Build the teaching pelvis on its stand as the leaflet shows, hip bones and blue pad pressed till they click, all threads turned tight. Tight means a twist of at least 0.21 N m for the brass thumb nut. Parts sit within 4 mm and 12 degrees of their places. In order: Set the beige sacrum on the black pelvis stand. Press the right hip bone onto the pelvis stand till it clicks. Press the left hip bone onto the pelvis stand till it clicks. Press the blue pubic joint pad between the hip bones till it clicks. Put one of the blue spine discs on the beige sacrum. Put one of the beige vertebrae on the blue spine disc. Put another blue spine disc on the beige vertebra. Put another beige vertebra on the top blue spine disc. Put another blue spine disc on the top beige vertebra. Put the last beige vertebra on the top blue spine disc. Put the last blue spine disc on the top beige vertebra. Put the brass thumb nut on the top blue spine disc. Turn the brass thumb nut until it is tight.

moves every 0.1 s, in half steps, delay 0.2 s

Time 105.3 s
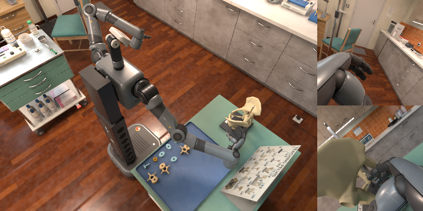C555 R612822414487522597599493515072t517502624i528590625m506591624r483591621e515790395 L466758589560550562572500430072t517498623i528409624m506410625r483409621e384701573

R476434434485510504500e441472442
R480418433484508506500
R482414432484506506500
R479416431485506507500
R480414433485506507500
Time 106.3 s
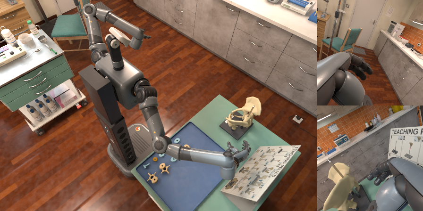C555 R600783377499549587600505499072t517502624i528590625m506591624r483591621e495769371 L466758589560550562572500430072t517498623i528409624m506410625r483409621e384701573

R483422439485506504500 L500500500
R487434451488504505500
R490454464493504504500
R495476481496502501500
R498494494498500501500
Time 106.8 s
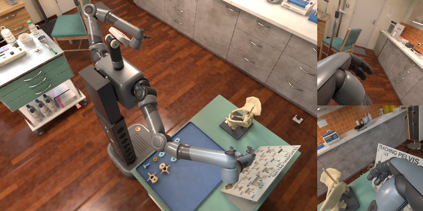C555 R596764362501559581599509492072t517502624i528590625m506591624r483591621e496755368 L466758589561550562572500430072t517498623i528409624m506410625r483409621e384701573

hold
hold
B502500499
B509500498
B519500497
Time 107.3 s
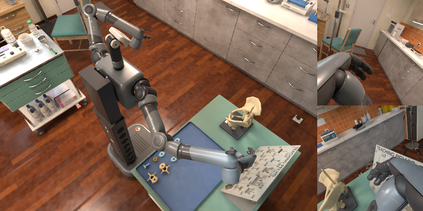C555 R596763361501560580599509492072t517502624i528590625m506591624r483591621e496754369 L466758589561550562572500430072t517498623i528409624m506410625r483409621e384701573

B530500496
B540500494
B548500492
B556499491
B561499490
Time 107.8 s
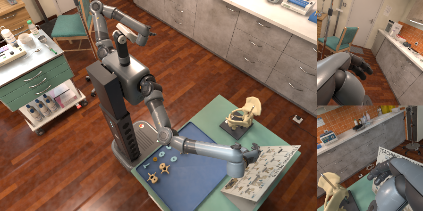C555 R607763370502560580599509491072t517502624i528590625m506591624r483591621e507754380 L481758601562550561570500429072t517498623i528409624m506410625r483409621e399701586

B565499490
B566499491
B567499490
B566499491
B562500492
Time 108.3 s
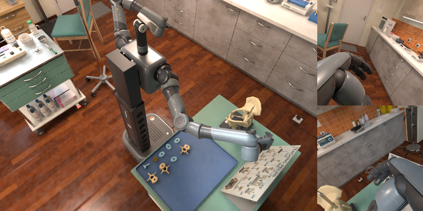C555 R629764387505560580599509487072t517502624i528590625m506591624r483591621e530754400 L512758623564550558567500426072t517498623i528409624m506410625r483409621e429701611

B557500492
B550500491
B543500492
B533500495
B523500497
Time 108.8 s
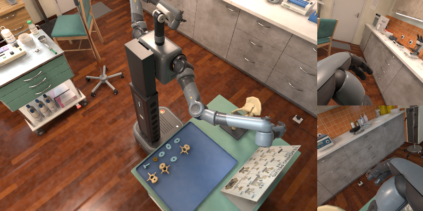C555 R648764402508560580598509484072t517502624i528590625m506591624r483591621e549754417 L539758640566550556565500424072t517498623i528409624m506410625r483409621e455701631

B512500498
B504500497
B500500490
B498500479
R499500498 B498500467
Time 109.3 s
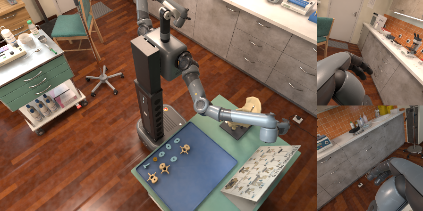C555 R651763403509560580598509482072t517502624i528590625m506591624r483591621e553754420 L545758643567550556564500423072t517498623i528409624m506410625r483409621e462701635

L503500500 B499500457
R500500497 B498500448
R497500497 L502500499 B498500441
B498500435
B497500429
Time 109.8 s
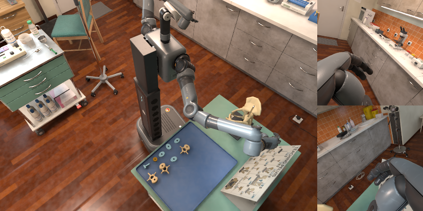C555 R627763377522560577594509466072t517502624i528590625m506591624r483591621e533754411 L564758632575550544550500414072t517498623i528409624m506410625r483409621e480701638

L500500500 B497500425
B497500421
R499500498 B497500420
B497500420
L500500500 B497500421
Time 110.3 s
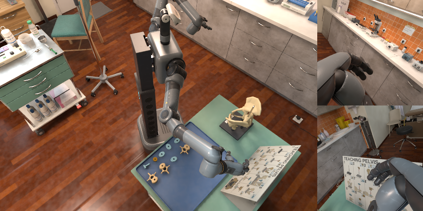C555 R579764345543560568580509441072t517502624i528590625m506591624r483591621e498754403 L589758607584550521524500403072t517498623i528409624m506410625r483409621e511701636

L500500500 B497500423
B497500429
B498500435
R501498502 B498500444
B498500452
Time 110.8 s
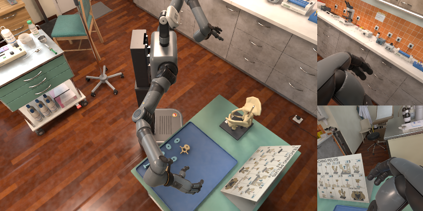C555 R529764328559560555563509423072t517502624i528590625m506591624r483591621e469754405 L605758579587550499499500400072t517498623i528409624m506410625r483409621e534701628

B498500461
R501500502 L500500503 B499500471
R504500502 B499500482
L500500503 B500500492
R504498502
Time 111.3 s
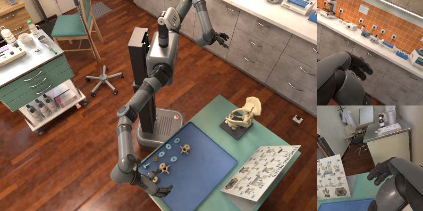C555 R497764324567560545550509414072t517502624i528590625m506591624r483591621e447754410 L611758560586550486483500401072t517498623i528409624m506410625r483409621e551701618

hold
hold
hold
hold
Ri500501500
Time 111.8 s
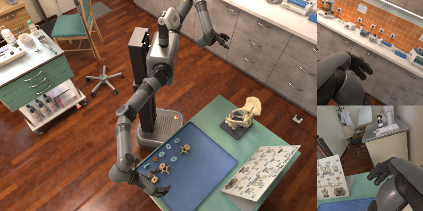C555 R497763324567560545550509414072t517502624i528590625m506591624r483591621e447754410 L612758560585550485483500401072t517498623i528409624m506410625r483409621e552701618

Rt500497500i500504501m500488497r500495500
Rt500492500i501509501m500466483r502474493
Rt500487498i501512499m500458465r504454471
Rt500488498i501510498m500470459r503458454
Rm500486472r501477455
Rr500494474
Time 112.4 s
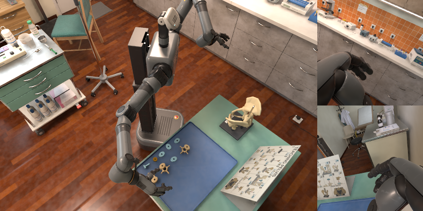C555 R497763324567560545550509414067t517493623i529601625m506552599r487553603e447754410 L612758560585550485483500401072t517498623i528409624m506410625r483409621e552701618

Rm500498493
Rr500500497
R495508507t500505502i499491502r500500499
R486526517500502503500t500510502i498485502e489536515
R473544530498502504500t500511502i498485501
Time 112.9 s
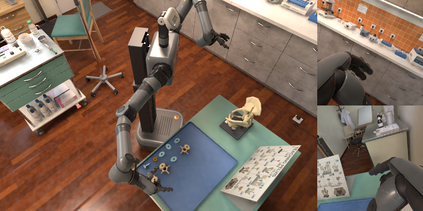C555 R497764324567560545550509414071t516487622i529606624m506544575r487540567e446755411 L612758560585550485483500401072t517498623i528409624m506410625r483409621e551701618

R464560541498502504500t500511500i499490499
R459570547498502507500t500511500i499491500
R457572552498502507500t500510500i499489500
R459572550498502507500t500512500i499488500e475548557
R457574549501502507500t500511500i499490500e487556556
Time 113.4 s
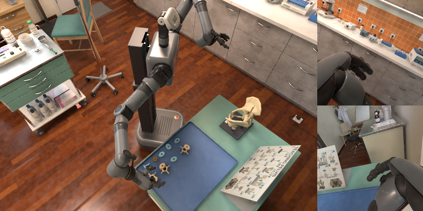C555 R488779334565564542547510413044t517504624i527585625m506544575r487540567e437768424 L612758560585550485483500401072t517498623i528409624m506410625r483409621e552701618

R459574547501502507500t500509500
R457574549498502507500t500499500i500497500
R457572552498502507500t501510499i499486497m500500498r500500498
R459572550498502507500t500501500i500500499m500500499r500501500
R460572549499502508500t500504500i500503500m500500501r500500501
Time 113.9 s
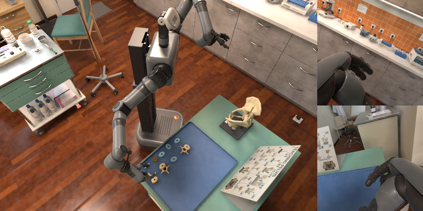C555 R477799347562568539544511411027t517515624i526573625m506544575r487540567e433780440 L612758560585550485483500401072t517498623i528409624m506410625r483409621e551701619

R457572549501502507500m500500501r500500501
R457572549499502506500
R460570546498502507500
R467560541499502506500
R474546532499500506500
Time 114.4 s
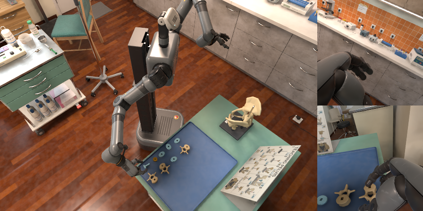C555 R465819360558572537541513410023t517519624i526573625m506544575r487540567e432786455 L612758560585550485483500401072t517498623i528409624m506410625r483409621e551701619

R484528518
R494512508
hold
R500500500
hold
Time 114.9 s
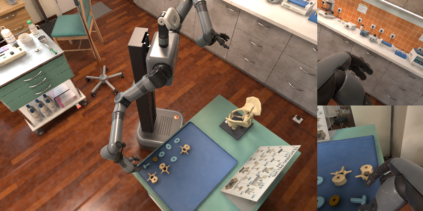C555 R460828366556574536540514410022t517519624i526573625m506544575r487540567e432788459 L612758560585550485483500401072t517498623i528409624m506410625r483409621e551701619

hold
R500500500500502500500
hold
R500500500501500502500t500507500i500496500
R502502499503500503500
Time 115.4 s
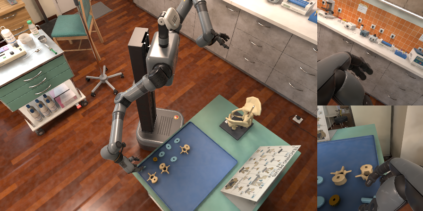C555 R460828366556574536540514409022t517519624i526573625m506544575r487540567e432788459 L612758560585550485483500401072t517498623i528409624m506410625r483409621e551701619

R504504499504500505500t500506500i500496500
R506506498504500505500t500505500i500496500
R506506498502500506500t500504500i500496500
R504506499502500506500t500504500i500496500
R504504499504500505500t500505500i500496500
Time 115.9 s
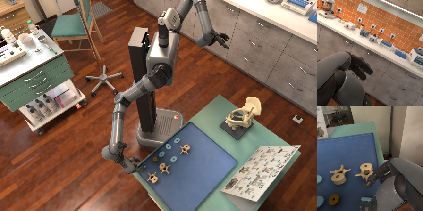C555 R461829366554575538539518410012t517528624i525567625m506544575r487540567e432787458 L612758560585550485483500401072t517498623i528409624m506410625r483409621e551701619

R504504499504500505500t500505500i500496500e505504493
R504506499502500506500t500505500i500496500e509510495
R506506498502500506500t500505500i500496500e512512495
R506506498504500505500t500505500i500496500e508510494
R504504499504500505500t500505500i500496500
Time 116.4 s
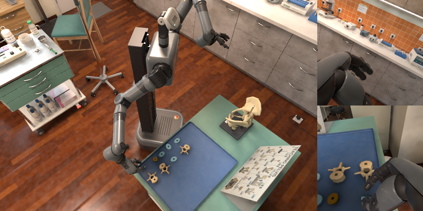C555 R462831365550577540538522410002t517534624i525561625m506544575r487540567e433789457 L612758560585550485483500401072t517498623i528409624m506410625r483409621e552701618

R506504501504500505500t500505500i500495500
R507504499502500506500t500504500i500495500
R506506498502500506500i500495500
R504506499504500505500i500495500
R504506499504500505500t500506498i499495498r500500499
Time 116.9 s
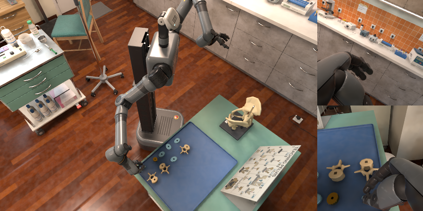C555 R464832365546578543537527411000t517541624i524555625m506544575r487540567e433789455 L612758560585550485483500401072t517498623i528409624m506410625r483409621e551701619

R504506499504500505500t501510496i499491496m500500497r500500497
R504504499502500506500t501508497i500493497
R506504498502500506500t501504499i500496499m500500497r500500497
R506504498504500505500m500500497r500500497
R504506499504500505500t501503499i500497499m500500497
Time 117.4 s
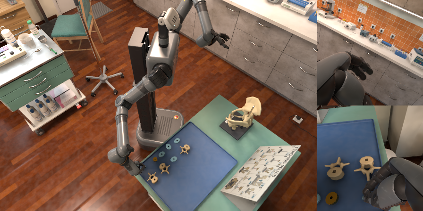C555 R465833365542579545536531412000t516543623i524552625m506544572r487540564e433788454 L612758560585550485483500401072t517498623i528409624m506410625r483409621e551701619

R504506499504500505500r500501498
R506506498504500505500
R506506498502500506500
R504506499502500506500
R504506499504500505500
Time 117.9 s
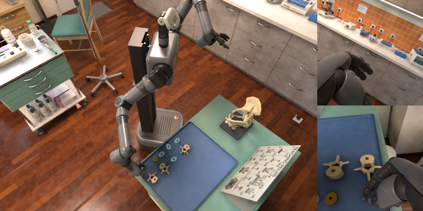C555 R466835364539579548534536413000t516542623i524553625m506544569r487541561e433788452 L612758560585550485483500401072t517498623i528409624m506410625r483409621e551701619

R503508500503500503500
R502510499
R502510499
R500508500
R500508500
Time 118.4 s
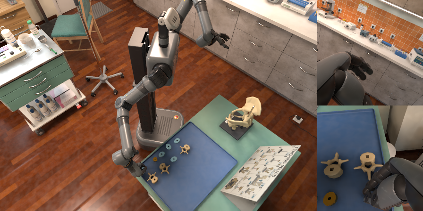C555 R467837364536579549533539414000t516542623i524553625m506544569r487541561e434788451 L612758560585550485483500401072t517498623i528409624m506410625r483409621e551701619

R500508500
hold
hold
hold
hold
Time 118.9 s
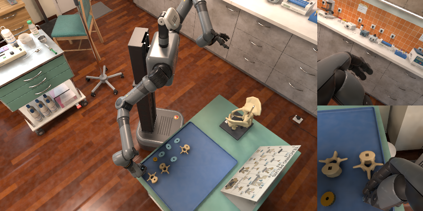C555 R467839364536579549533538414000t516542623i524553625m506544569r487541561e434788451 L612758560585550485483500401072t517498623i528409624m506410625r483409621e551701619

R500504500
R500506500
R501508502t501503499
R501508502
R500498500t501507497i500494497
Rt501512495i499489495m500500499r500500499
Rt502515494i499486494m500500497r500501498
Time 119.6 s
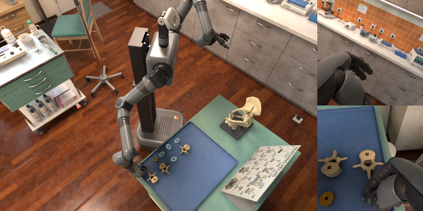C555 R467840364536579549533538414000t516542623i524553625m506544569r487541561e434789451 L612758560585550485483500401072t517498623i528409624m506410625r483409621e551701619

Rt502513494i499487494r500501497
Rt502514494i499488494m500500497
Rt502512494m500501498r500501498
Rt502506497i500495497m500500497r500501498
R498502501t501499500i500501501m500501498r500501498
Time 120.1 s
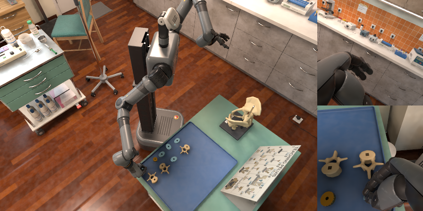C555 R467840364536579549533538414000t514544622i524551624m506544566r487542558e434789451 L612758560585550485483500401072t517498623i528409624m506410625r483409621e551701619

R498502501t501499500i500501501m500500501r500499501
Rm500500503r500498503
Rt501504498i500496498m500499504r500498504
R500502500t501510496i499490495m500500502r500500502
Rt502512495i499489494m500500499r500501499
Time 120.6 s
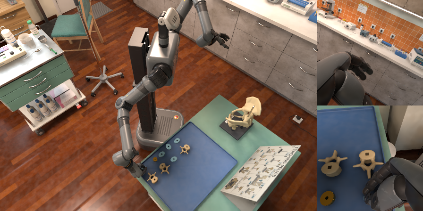C555 R467840364536579549533538414000t515543622i524552625m506544566r487541559e434789451 L612758560585550485483500401072t517498623i528409624m506410625r483409621e551701619

Rt501503499i500497499m500500497r500501497
Rt501499500i500502501m500500497
Rt501493502i501507503m500500503r500499503
Ri500502502m500500510r500498509
Rt500495501
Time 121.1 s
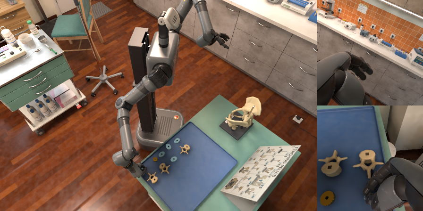C555 R467840364536579549533538414000t515542621i524554625m506544565r487542558e434789451 L612758560585550485483500401072t517498623i528409624m506410625r483409621e551701619

R502500499t500496500i500497499m500500506
R505502496t501502499i500493497m500500501r500500501
R508502494t501503499m500500497r500500498
R508500491i500496498r500500497
R509500489t501500500i500501500m500500497r500500497
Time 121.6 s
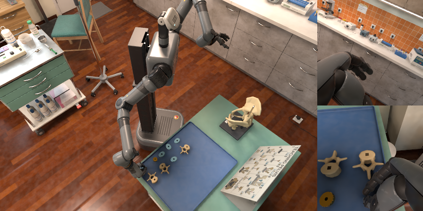C555 R468840364536579549533539414000t516539622i524550624m506544573r487540566e435789450 L612758560585550485483500401072t517498623i528409624m506410625r483409621e551701619

R509502489i500501500m500500497r500500497
R509502489i500499500r500501498
R508502491t501503500i500497499m500500499
R508502491t501509497i499491496m500500499r500501499
R508504494t501511497i499491496m500500498r500500498
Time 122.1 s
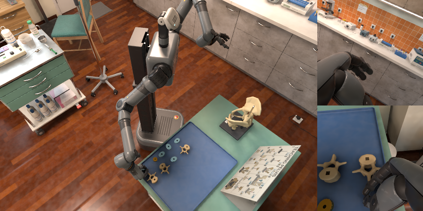C555 R470840361536579549533538414000t517538622i524550624m506544569r487541561e436789447 L612758560585550485483500401072t517498623i528409624m506410625r483409621e551701619

Rt501511496i499491496m500500497r500501498
R502506499t501512496i499491496m500500497r500501497
Rt501513495i499491495m500500497
Rm500501498r500500498
Rt501512496m500501498r500500499
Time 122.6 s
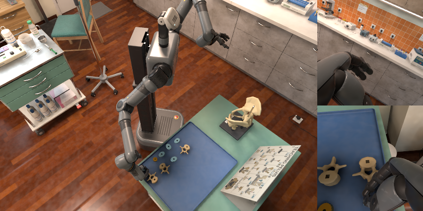C555 R471840360536579549533539414000t516538622i524548623m506544565r487542558e436789446 L612758561585550485483500401072t517498623i528409624m506410625r483409621e551701619

R499498498t501512495i499492496
R500494500t501511495i499492496r500501499
R500492500t501507497i499495498m500500498r500501498
Rt501498500i500503501m500501498r500501498
Rt501497501i501504502m500500501r500499501
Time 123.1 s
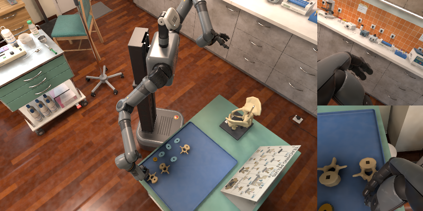C555 R471839360536579549533539414000t515540621i524548623m506545563r486543556e436789447 L612758560585550485483500401072t517498623i528409624m506410625r483409621e551701619

Ri500503501m500499504r500499503
Rt501501500i500499500m500498505r500498504
Rt501506498i500493497r500499503
R497496500499500498500t501502499i500498498m500500503r500499503
R494492499496500495500t500490501i501512501m500500505r500499505
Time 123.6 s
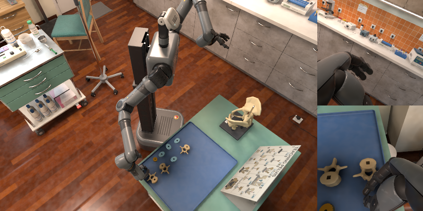C555 R471839360536579549533538414000t516539622i524550624m506544567r487541559e436789447 L612758560585550485483500401072t517498623i528409624m506410625r483409621e551701619

R494490499495500491500t500481502i502523502m500500506r500500506
R494490499495498491500t500481502i502522502m500500506r500499505
R494490499495498491500
R493490501496500493500
R493492501495500494500i500501500
